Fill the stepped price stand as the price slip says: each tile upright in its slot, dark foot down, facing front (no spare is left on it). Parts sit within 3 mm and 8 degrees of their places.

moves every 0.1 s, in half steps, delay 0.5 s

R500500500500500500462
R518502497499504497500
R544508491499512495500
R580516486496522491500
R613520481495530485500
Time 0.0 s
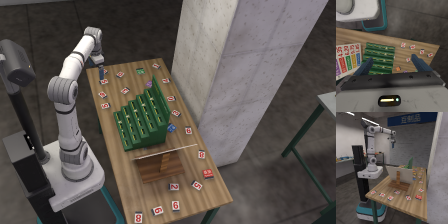C551 R438786538500600500443500582110e424726445

R631524477494534483500
R637524471494536483500
R637524471495536481500
R638526470495536481500
R638528470494536483500
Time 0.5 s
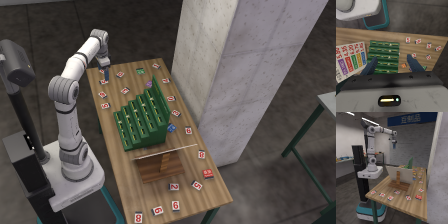C551 R454789535507600497456506589075e426726447

R637532469494536483500
R635536468494536483500
R633536467494536483500
R633540467494534483500
R631546466496532484500
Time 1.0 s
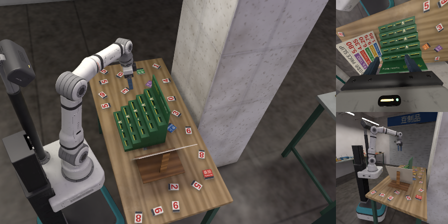C551 R491796527519597487489515598072e433727455

R629550466497532485500
R627552465496532486500
R624556466496530486500
R622562465497530485500
R619566463499530486500
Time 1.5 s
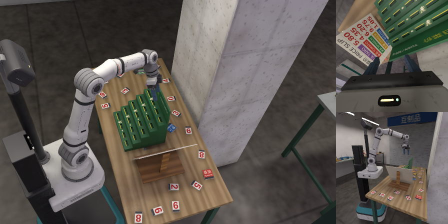C551 R527807518526593475523519595072e449733466

R616570461499528486500
R610576458499528486500
R605580455501530487500
R598584448500530488500
R590590441500530488500
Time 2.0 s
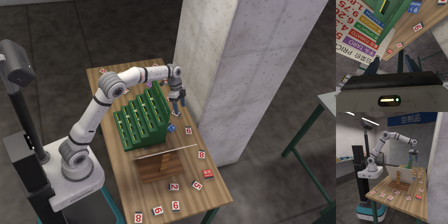C551 R560823509528589465552517584072e472746475

R581592434500530488500
R569594425502530489500
R557596418502532489500
R547596412501532491500
R536596407502532492500
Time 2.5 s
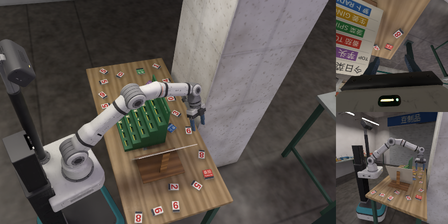C551 R586843497527586457573511568072e490762478

R524594403502530492500
R513578415501526494500
R503558435500520496500
R499534462501512498500
R497512485
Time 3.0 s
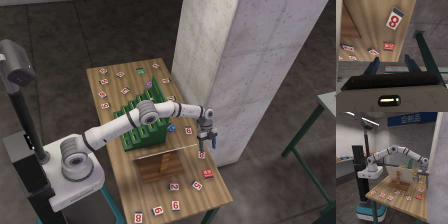C551 R602872473519585451591503541072e510787471

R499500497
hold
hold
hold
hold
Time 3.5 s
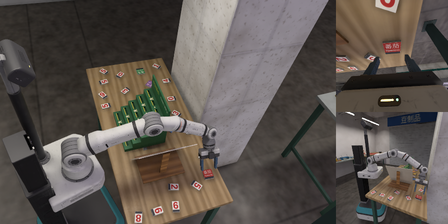C551 R604885458513585449597500526072e515795465

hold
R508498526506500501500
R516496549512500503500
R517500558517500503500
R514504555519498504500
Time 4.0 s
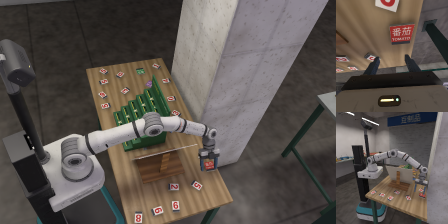C551 R604885458513585449597500526072e515795464

R508504535512498503500
hold
R500500500
hold
R502500501
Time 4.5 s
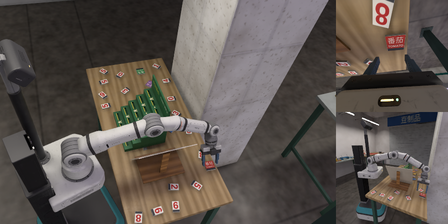C551 R607885469511590459596500526072e516801467

R506502506502502501500
R507508511502502504500
R505522507
R502534504
R500538500
R500538500
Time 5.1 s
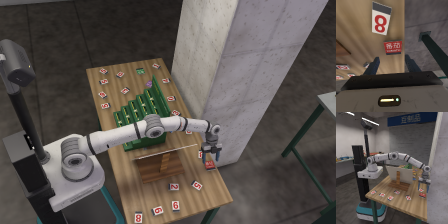C551 R608886471511591461596500526072e516802467

R500528500
R500520500
hold
hold
R500500500
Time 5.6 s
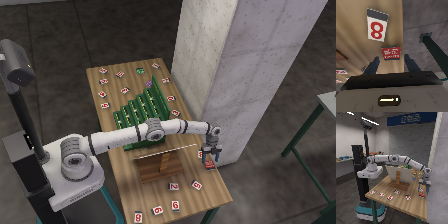C551 R609892472509592462597501526072e518811468

hold
R500500500500502500460
R498500499500502500460
R498500499500500500460
hold
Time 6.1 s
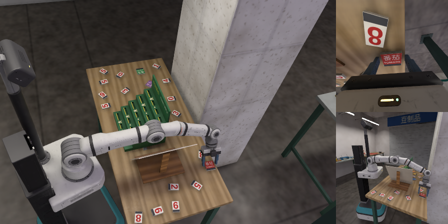C551 R609897472509592462597501526072e518815468

R500498500500500500460
R500500500500500500490
R500496500500500500490
R500478500500500500490
R497454501499496502500
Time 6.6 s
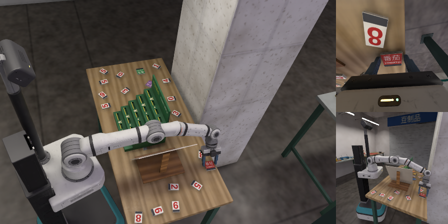C551 R609897472509592461597501525058e518815468

R484426511490484508500
R470404524481472517500
R455390537472460523500
R448384541468452530500
R442380543465450533500
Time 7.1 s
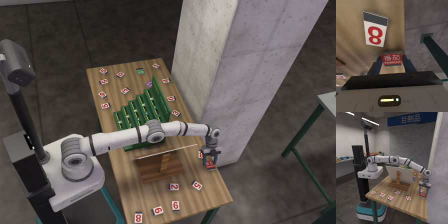C551 R609894472509592461597501525057e518811468

R441382545465452533500
R440382544466452531500
R438382543464450530500
R435384543465450528500
R433386544465450528500
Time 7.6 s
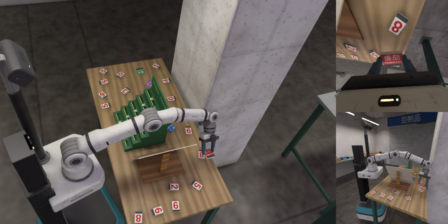C551 R599867480508583445580527553057e510794477

R430392545462450529500
R425398544461448528500
R422408547460448525500
R414416547458446524500
R410428547455446525500
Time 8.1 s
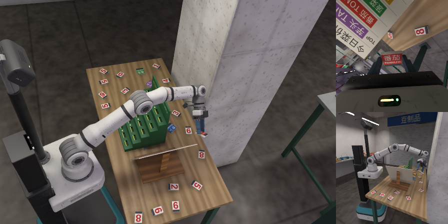C551 R582835492518565426538564566057e493773486

R406438549454446524500
R404452548453444521500
R403466550451444520500
R402480549448444518500
R405494551448442518500
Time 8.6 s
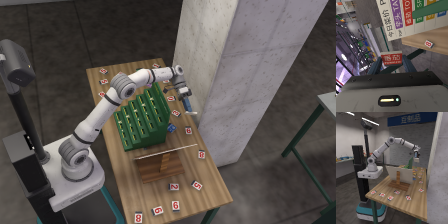C551 R561810505544543421490590543057e470752488

R409508553449442516500
R413522553449442516500
R418540556448442518500
R423554559448442518500
R431568562448442518500
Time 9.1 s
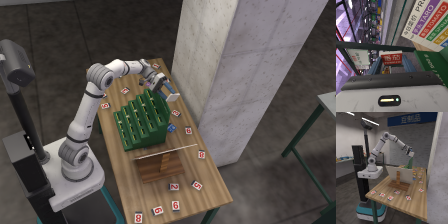C551 R534800519577520440464592484057e447740483

R438580566447442520500
R446590568447444520500
R454596570447444520500
R465602572446444517500
R474600568449448516500
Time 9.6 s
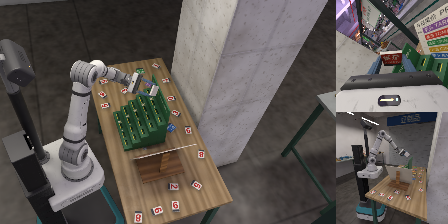C551 R511809534597514482477563426057e435736481

R487584555458458512500
R496558539472468509500
R502530520485482505500
R503510506
hold
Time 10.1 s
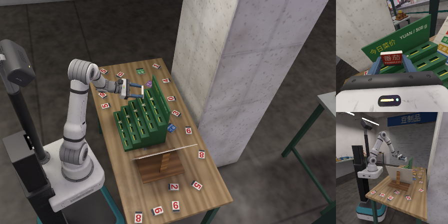C551 R499832551594528519513521403057e433739487

hold
hold
R500498500
hold
R500498500
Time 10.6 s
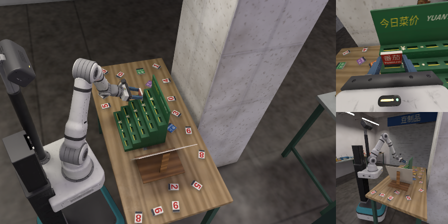C551 R497846560585540533536500407057e436742492

R500498500
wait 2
R509508505
R515518511499502497500
R511522509
R503520502
R499514497
R500512500
R500514500
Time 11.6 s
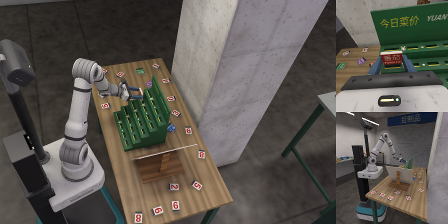C551 R498847561586540532535500406057e437744495

R500514500
R501516498
R502514501
R500508500
hold
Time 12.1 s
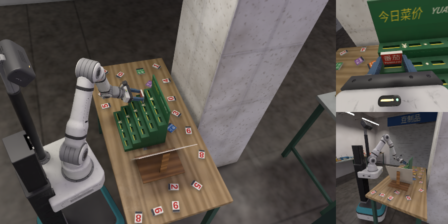C551 R499851562586539532535499406057e438747498

hold
hold
hold
R503502499
hold
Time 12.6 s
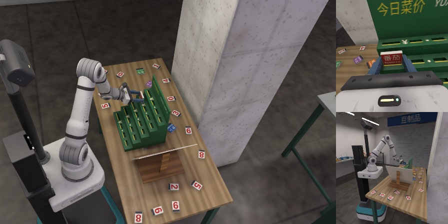C551 R499854562586539532535499406057e438748500

hold
R502502501500500500515
hold
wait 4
R490496494
R474488489
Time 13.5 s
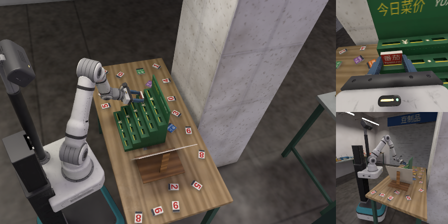C551 R499854562586539532535500406057e438748500

R466476475503508502500
R472464456510520506500
R489454431518538513500
R506450411526554520500
R519452400529566522500
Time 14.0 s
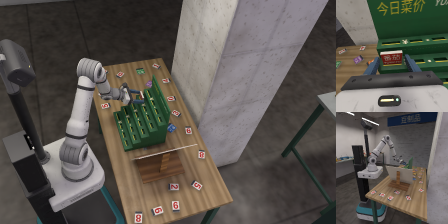C551 R498854561586539532535500406072e437747499

R527460395528572523500
R533466396528574523500
R540470400525574524500
R548474403523574525500
R555476407523574525500
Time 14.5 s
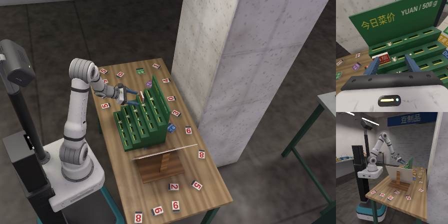C551 R494844547588544515509514401072e433739488

R560478410521574524500
R563478412521572524500
R566482418522572522500
R570484423523572520500
R571490430523572520500
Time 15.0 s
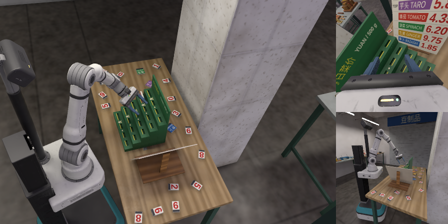C551 R505835517568567469437531429072e439732470

R569496438523574520500
R566504451523576520500
R565514464520576521500
R563526479518576520500
R561538494517576522500
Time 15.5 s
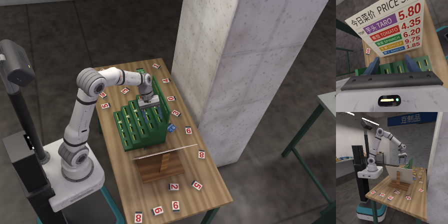C551 R523830494523586454403522493072e453734465

R556550514515576522500
R553562533510576522500
R546574552507574523500
R537582568505572524500
R528588583502568524500
